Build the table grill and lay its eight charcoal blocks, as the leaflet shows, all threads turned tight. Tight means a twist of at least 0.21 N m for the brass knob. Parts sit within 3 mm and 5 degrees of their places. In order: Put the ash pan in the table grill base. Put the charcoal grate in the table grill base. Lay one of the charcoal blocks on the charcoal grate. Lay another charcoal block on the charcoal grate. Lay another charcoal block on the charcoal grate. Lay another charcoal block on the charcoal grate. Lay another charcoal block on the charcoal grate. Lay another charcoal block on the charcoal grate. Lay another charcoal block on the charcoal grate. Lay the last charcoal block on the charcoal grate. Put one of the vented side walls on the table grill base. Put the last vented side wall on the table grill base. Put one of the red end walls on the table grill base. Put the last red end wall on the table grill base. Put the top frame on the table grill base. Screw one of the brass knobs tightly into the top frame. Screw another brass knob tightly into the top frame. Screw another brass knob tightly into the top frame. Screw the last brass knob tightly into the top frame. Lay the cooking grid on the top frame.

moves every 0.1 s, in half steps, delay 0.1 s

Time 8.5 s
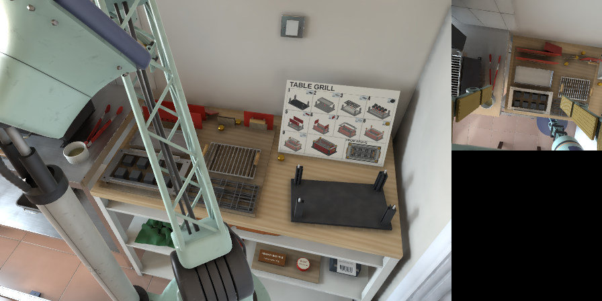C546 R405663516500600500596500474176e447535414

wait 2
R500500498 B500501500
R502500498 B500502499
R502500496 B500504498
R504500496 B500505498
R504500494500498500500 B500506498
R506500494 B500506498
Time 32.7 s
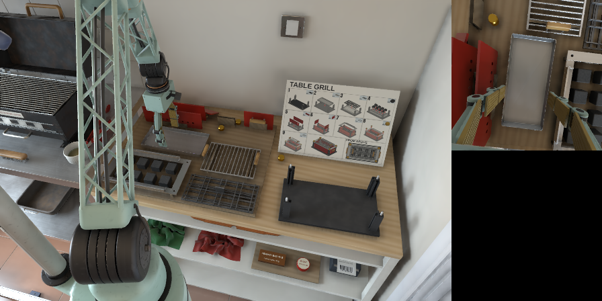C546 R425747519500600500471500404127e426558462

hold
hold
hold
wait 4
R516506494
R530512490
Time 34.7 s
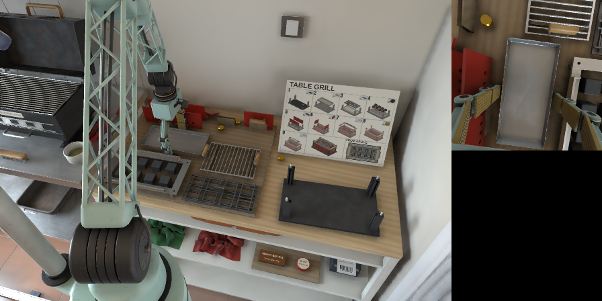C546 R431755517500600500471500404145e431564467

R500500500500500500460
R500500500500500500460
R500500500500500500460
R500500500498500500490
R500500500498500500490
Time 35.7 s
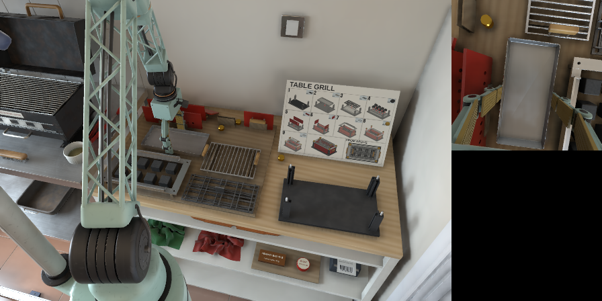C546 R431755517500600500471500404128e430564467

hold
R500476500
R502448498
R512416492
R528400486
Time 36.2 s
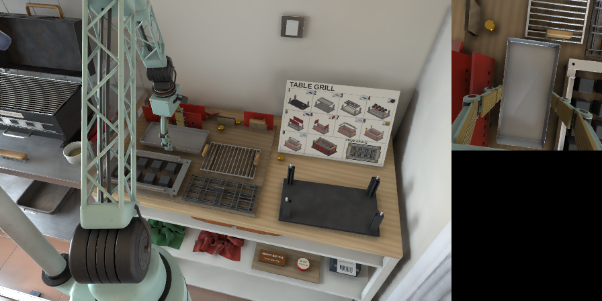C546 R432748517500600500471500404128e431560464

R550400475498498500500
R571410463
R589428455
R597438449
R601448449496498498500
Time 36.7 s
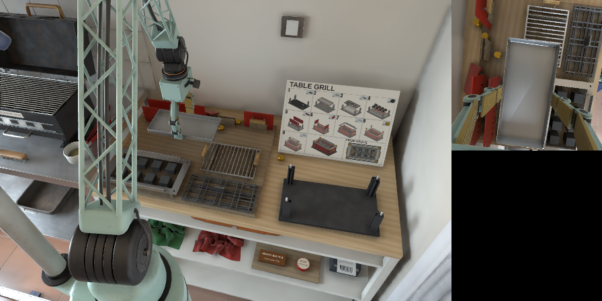C546 R449725508499600501473501404128e440542445

R603456445496498498500
R607462445496498498500
R609468443
R609472443496498498500
R611476444
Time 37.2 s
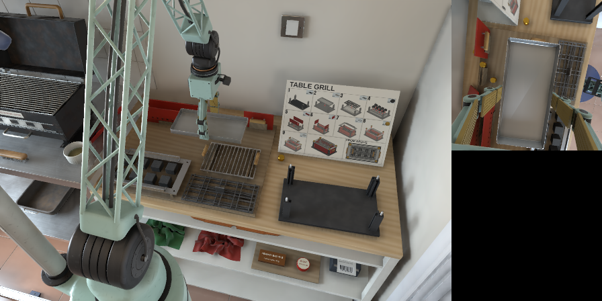C546 R476714494498600500475500403128e455534430

R611478444498498496500
R611482444498498496500
R611486442496498496500
R613488442496498496500
R613490444
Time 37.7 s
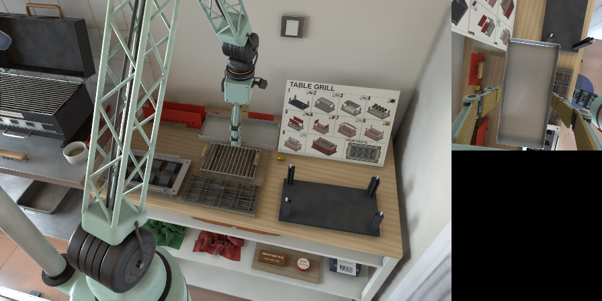C546 R505709479497600500477499403128e471530418

R611492442498498496500
R613496442
R613498442496498496500
R613500442496498496500
R613502442496498496500
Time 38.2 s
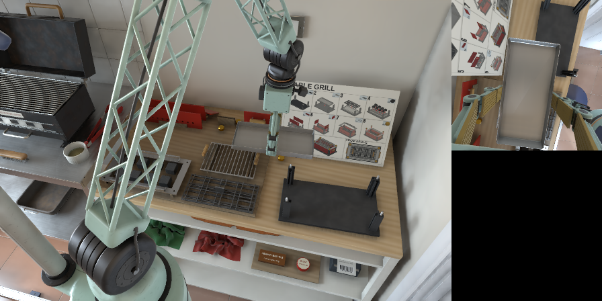C546 R534708464497600500479499402128e486531409

R613506442498498496500
R611510444498498496500
R611514444
R605518445498498496500
R593522451
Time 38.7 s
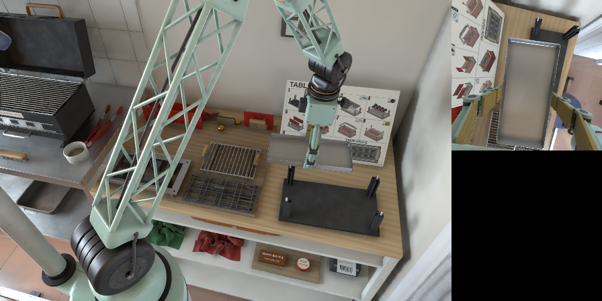C546 R563710449497600499481499402128e503536402

R577526459
R556528471
R538526481
R520522490
R510514494
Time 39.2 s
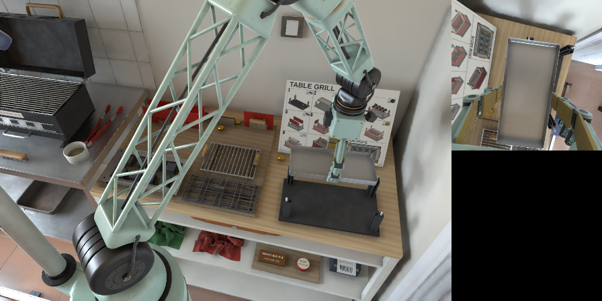C546 R579717441497600499482498402128e516543399

R504508498
R500502500
hold
hold
hold
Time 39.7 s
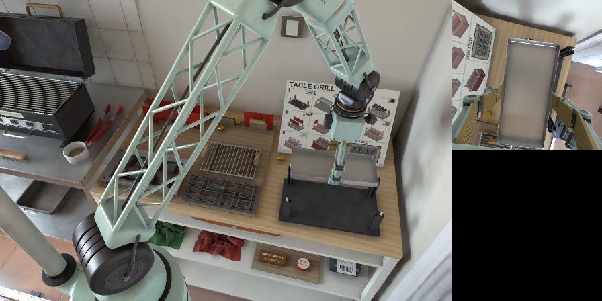C546 R579719440498600498482498402128e517544400

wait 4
R498502476500502500500
R499506454500506500500
R501514442502506498500
R503522446500506500500
R503532462498504500500
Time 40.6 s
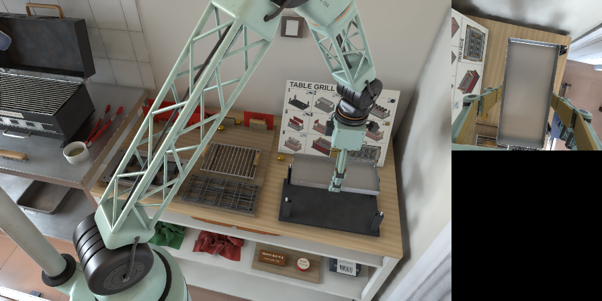C546 R579720432499600499479499402128e518543395

R502538480
R502540494
R500536498
R500536500
R498540500
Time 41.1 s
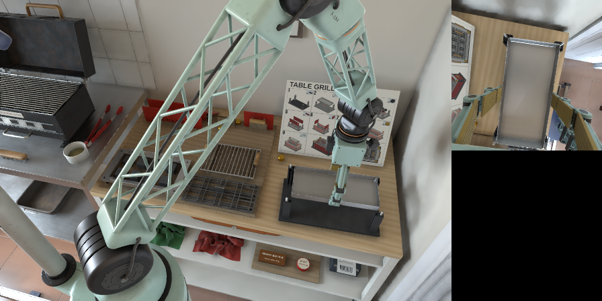C546 R580730427499600499477498403128e524547396

R498542500
R500534500
R502528500
R500526498
R500526498
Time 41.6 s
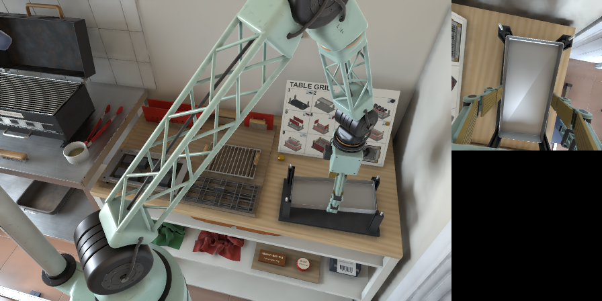C546 R580740427498600498477498403128e530554399

R500526500
R502528500
R500526500
R500526500
R500526500
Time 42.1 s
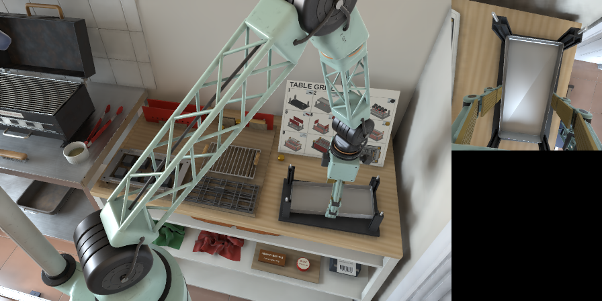C546 R580748427500600499477499403128e534558401

R502524500
R500518500
R500510498
hold
hold
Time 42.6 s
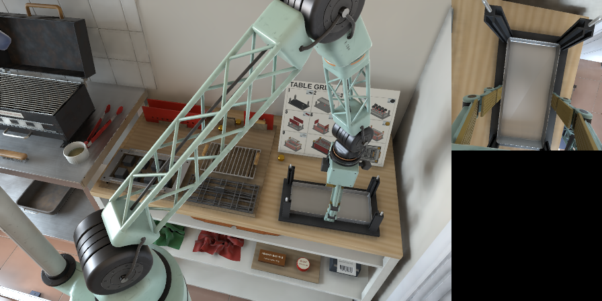C546 R580753427499600500477500403129e537562402

hold
R500498500500500500500
hold
hold
hold
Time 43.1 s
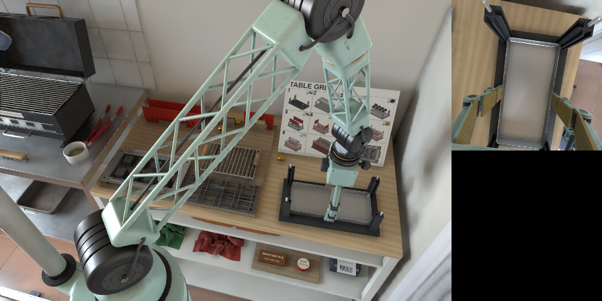C546 R580753427499600500477500403128e537562402

hold
hold
R500500500500500500517
hold
hold
hold
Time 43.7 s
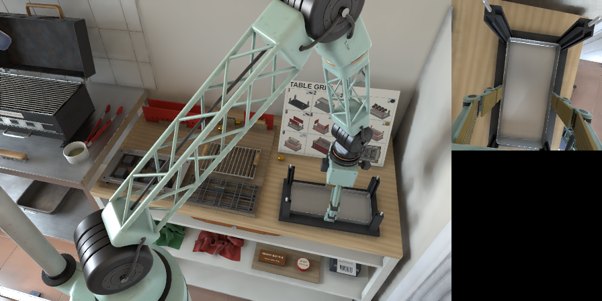C546 R580753427499600500477500403130e537562402

hold
hold
hold
hold
R500478500498500500500
R498454500
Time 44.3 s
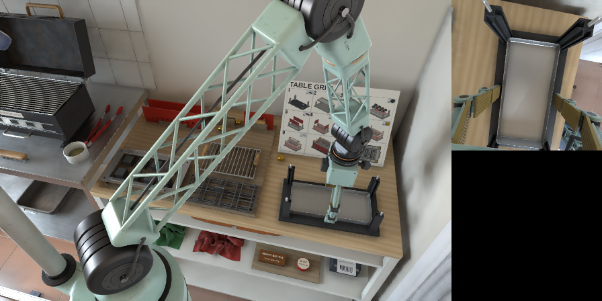C546 R580753427499600500477499403146e537562402

R486438504
R470438508498500500460
R438444513498502500460
R408452517500502502460
R390464522500500502460
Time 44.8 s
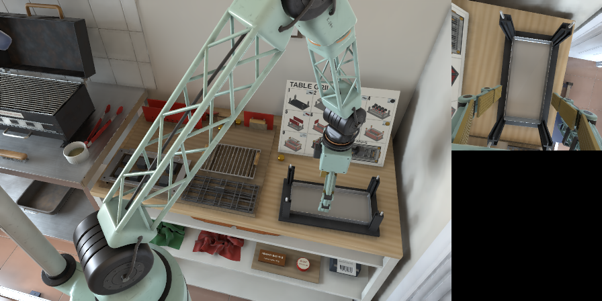C546 R570737429500600499476499403131e525550400

R384472524500500502460
R380480524500502502460
R380486522500502504460
R380492522500502504460
R380496522500500504464
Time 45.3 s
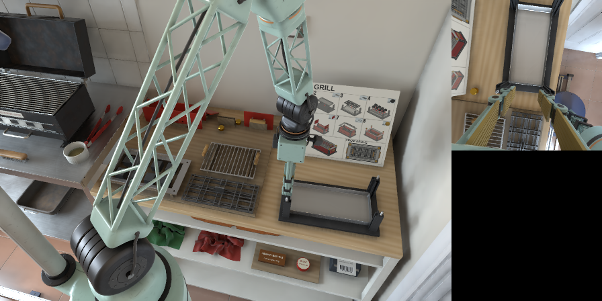C546 R539731435502600499475500403059e505539405

R378498522500500504500
R380502524
R378506522500502506500
R380510522
R382514522
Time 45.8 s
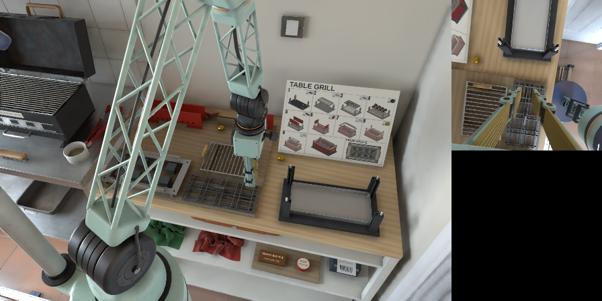C546 R507731441502600499474499403031e487534414

R390520520502502504500
R408528519
R428532513
R458536507
R480538500
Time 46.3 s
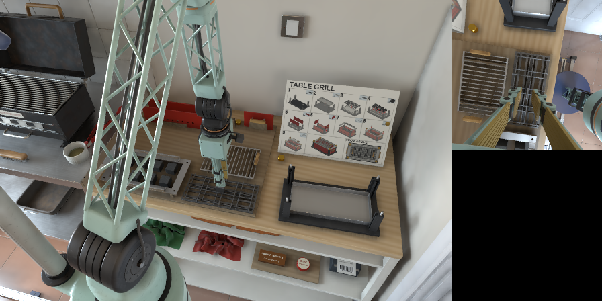C546 R483737446501600499475500403031e473536427

R494532498
R498522500
R498512500
hold
hold
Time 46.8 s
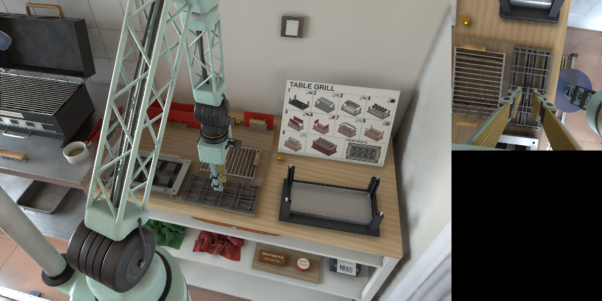C546 R481743446500600500473500404031e475541434

hold
R498518500
R498534500
R500538500
R500530498
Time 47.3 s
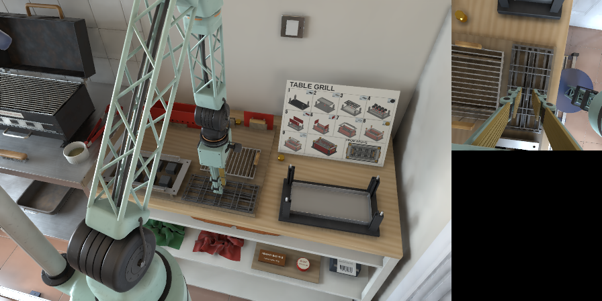C546 R481748446500600499473499404031e476545437

R500520500
R500514500
R500506500
R500506500500500500470
hold
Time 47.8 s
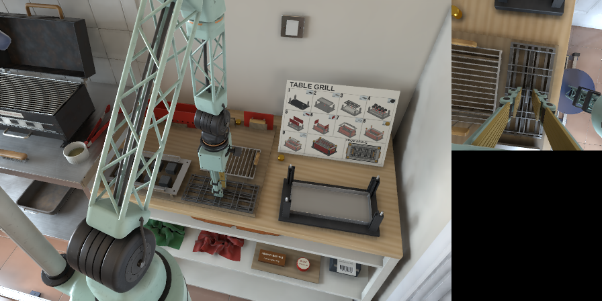C546 R481751446500600500473500404031e478549441

hold
hold
hold
hold
hold
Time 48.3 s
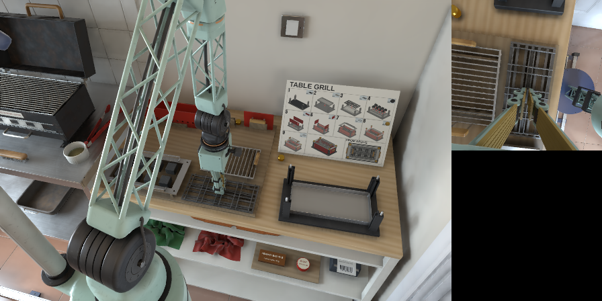C546 R481752446500600499473499404006e479549442

hold
hold
hold
R500478500
R502448500
R510412496
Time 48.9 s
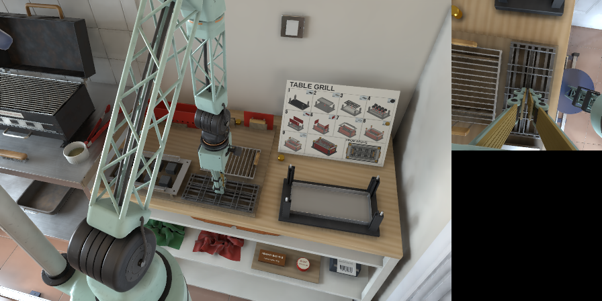C546 R481750446500600499473499404005e478548441

R524396494
R548390485
R570398477
R588412471502500498500
R600430469
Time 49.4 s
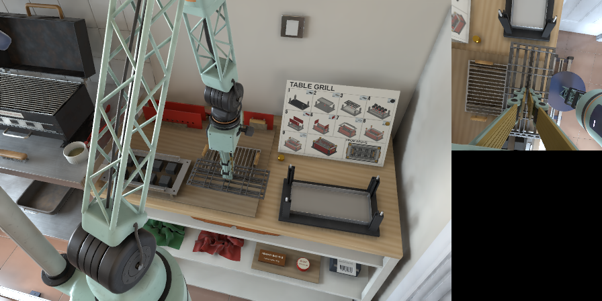C546 R492724442498600500474499404005e473529414

R608442465500498496500
R613452462498498496500
R617462462
R619468462
R619474462498500494500
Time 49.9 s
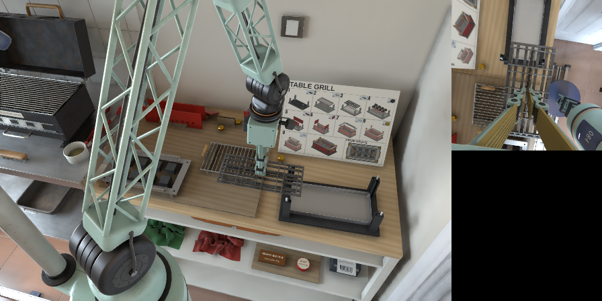C546 R521711433497600501475500403005e482523395

R619480460498498494500
R621488460
R621492460
R619498462498500494500
R615504462
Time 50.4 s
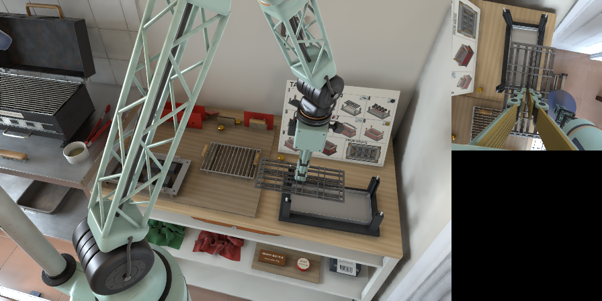C546 R552708423497600500477500403005e496526387

R600510465
R584514471498500494500
R562516481
R540518487
R522514492
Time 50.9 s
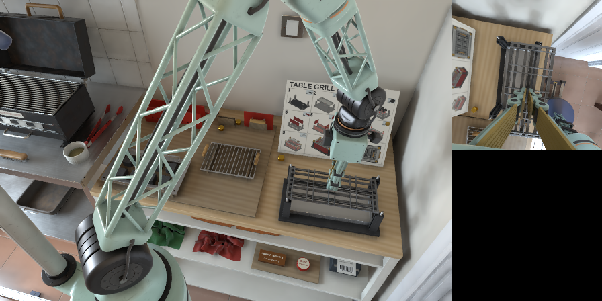C546 R574713416499600500477499403005e511533384

R510510496
R504504498
hold
hold
hold
hold
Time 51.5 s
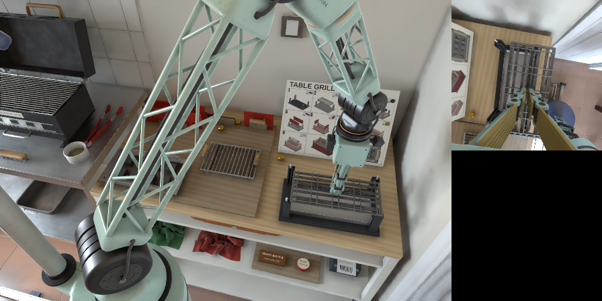C546 R576716415500600499477499403005e514535384

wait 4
R504498520500498500500
R509502542
R513512552
R513522548502500498500
R508530534
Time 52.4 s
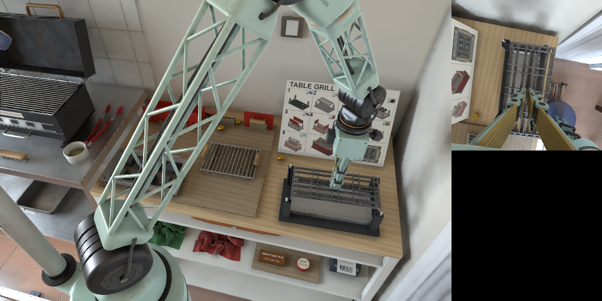C546 R578718423499600498478498403005e516538389

R502532518
R500532506
R500530500
R500530498
R500532498
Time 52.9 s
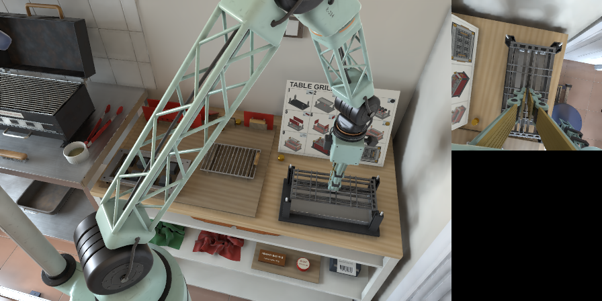C546 R579728427501600500478500403005e521544394

R500528500
R498524500
R498522500
R500520500
R500520500
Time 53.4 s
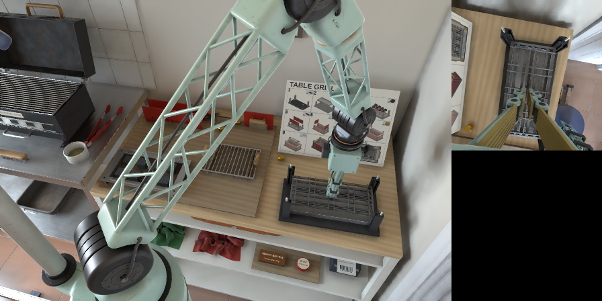C546 R579737427501600500478500403005e526550397

R500522500
R500520500
R498516498
R498514498
R500512500
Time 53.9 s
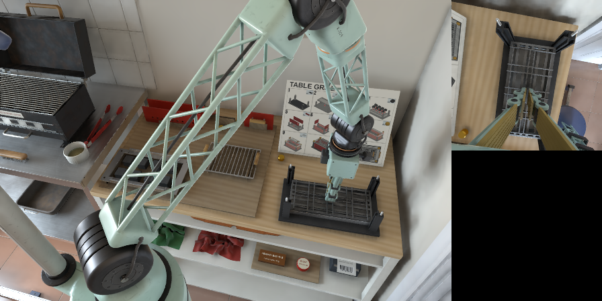C546 R579743427500600500478500403005e530554399

hold
hold
hold
R500494500
hold
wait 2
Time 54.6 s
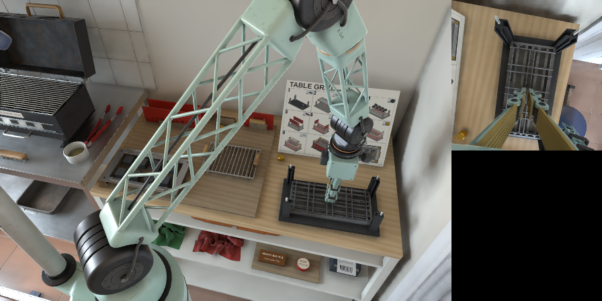C546 R579744427500600500478500403005e531555400

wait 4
R500494500500500500524
R500500500
hold
hold
hold
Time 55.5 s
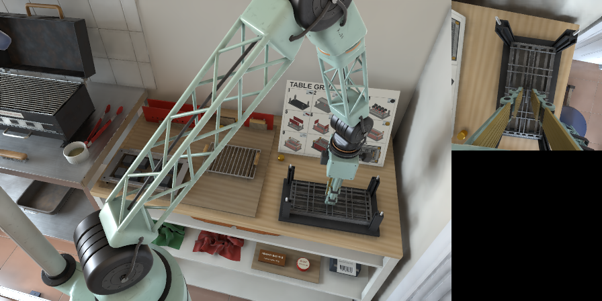C546 R579744427501600500478500403030e531555400

hold
R498482498
R496460500
R486444504500498500500
R470446510500494500518
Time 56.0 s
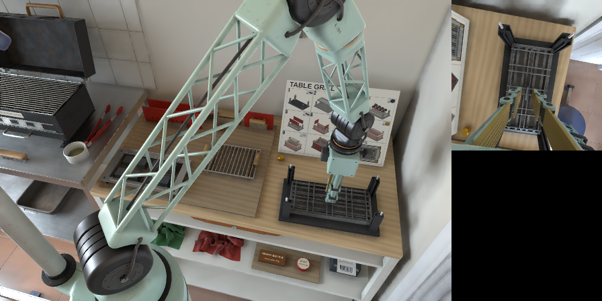C546 R579738427501600500478501403030e529552398

R440452521498484500500
R412456533498474502500
R391468541498468502500
R385476540500466502500
R381482542500464504500
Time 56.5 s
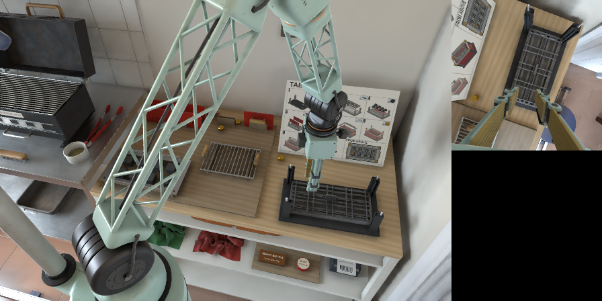C546 R558727434502600500498500400048e512540400

R381486542500462504500
R381490540500462504500
R381492542500462506500
R381494542500460506500
R381496542500460506500
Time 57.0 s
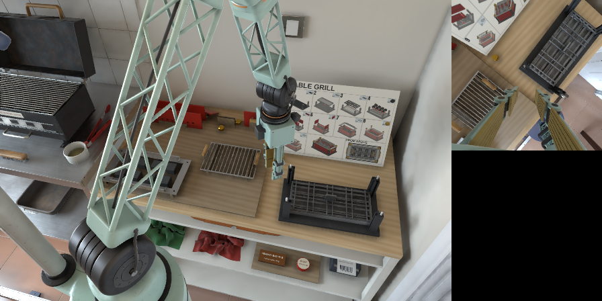C546 R526724445502600500532499405048e492533408

R379498540500462506500
R381502542500462506500
R381504542502462506500
R379504542502462506500
R379508542502462506500
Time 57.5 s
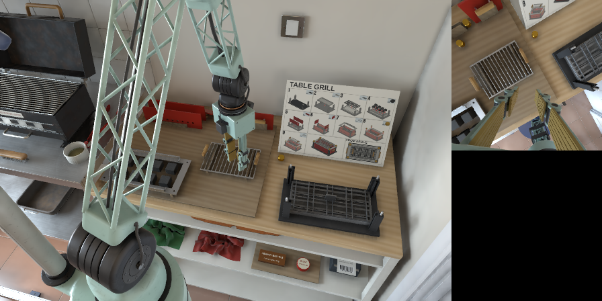C546 R495724456502600499563498422048e473530417

R379510542500462506500
R381512540500462506500
R379514542502462506500
R381520542502464506500
R381524542500466506500
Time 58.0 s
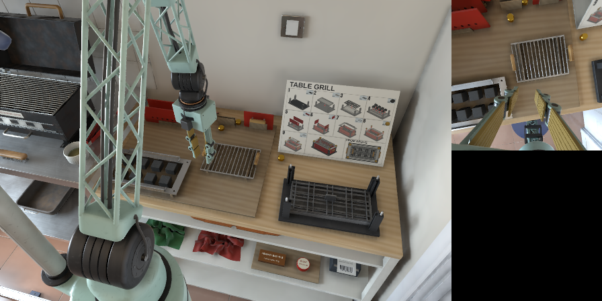C546 R463726467503600499586497449048e453531427

R383530540500466506500
R389536538502470506500
R406542533502478506500
R428550527502486506500
R456550515
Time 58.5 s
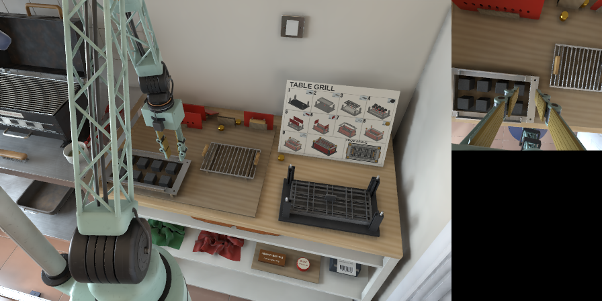C546 R436735477503600499596497472048e434538440

R480544508502498506500
R494532502
R498522500
R500510498
R500504500
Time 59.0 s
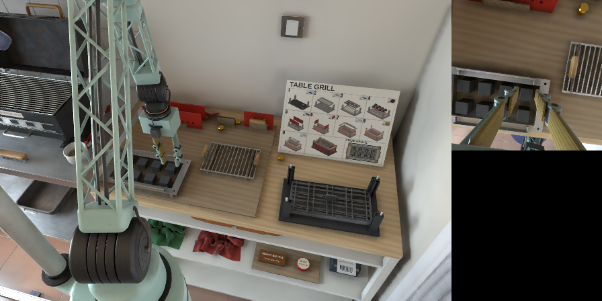C546 R432744478500600499596499474048e431545449

hold
hold
hold
hold
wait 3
R498506492
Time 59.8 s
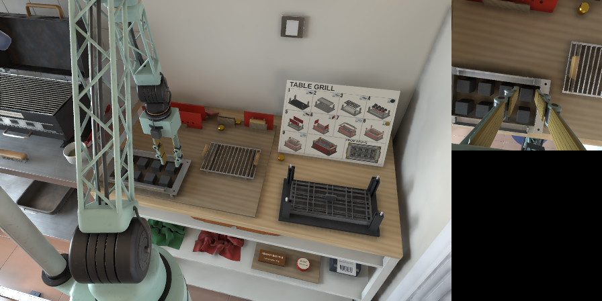C546 R432745478500600500596500474048e431546449

R496514484
R496520486
R498520496
R500516500500502500500
R500512500
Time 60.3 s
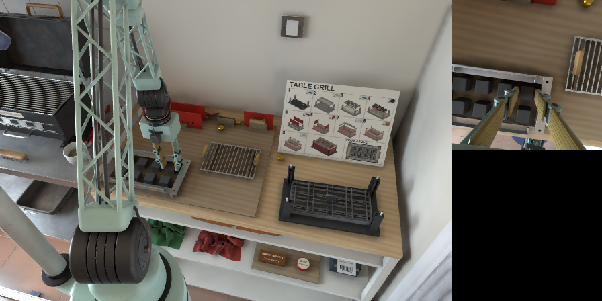C546 R431749476500600500596500474048e431548452

hold
hold
hold
R500500502500500500485
hold
R500500500
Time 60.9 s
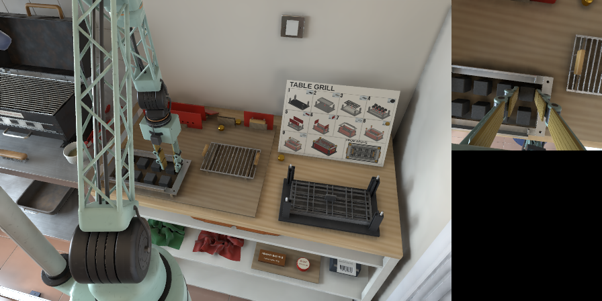C546 R431750476500600500596500473048e431549453

hold
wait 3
R500500500500500500490
hold
hold
hold
